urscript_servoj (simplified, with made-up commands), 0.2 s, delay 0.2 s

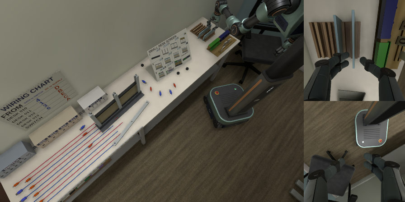R joints -49 9 120 9 -74 -85, 130 -257 84, -5 4 -100, 2 100 4, 45, tips 0 -31 145, 12 30 146, -12 30 146. L joints 21 0 70 -2 -89 27, 539 240 131, 3 2 -100, -89 -45 -4, 25, tips 0 22 145, 12 -20 147, -12 -21 147. Torso joints 878. Base. Camera -620 1083 1271, 43 -10 -90, -23 -97 0
right: servoj([-0.8484, 0.1521, 2.1022, 0.1523, -1.2969, -1.4857])
right: rq_move(165)
right: set_thumb([0.000, -0.031, 0.145])
right: set_index([0.012, 0.030, 0.146])
right: set_middle([-0.012, 0.030, 0.146])
left: servoj([0.3721, -0.0058, 1.2149, -0.0277, -1.5534, 0.4692])
left: rq_move(204)
left: set_thumb([0.000, 0.022, 0.145])
left: set_index([0.012, -0.020, 0.147])
left: set_middle([-0.012, -0.021, 0.147])
set_torso([0.878])
set_base([0.000, 0.000, 0.0000])

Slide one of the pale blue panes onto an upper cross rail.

right: servoj([-0.8497, 0.1531, 2.1023, 0.1535, -1.2956, -1.4854])
right: rq_move(164)
right: set_thumb([0.000, -0.032, 0.145])
right: set_index([0.012, 0.031, 0.146])
right: set_middle([-0.012, 0.031, 0.146])
left: servoj([0.4452, -0.0307, 0.9961, -0.0543, -1.4013, 0.5438])
left: rq_move(203)
left: set_index([0.012, -0.021, 0.147])
left: set_middle([-0.012, -0.021, 0.146])
set_base([0.000, 0.000, -0.0001])
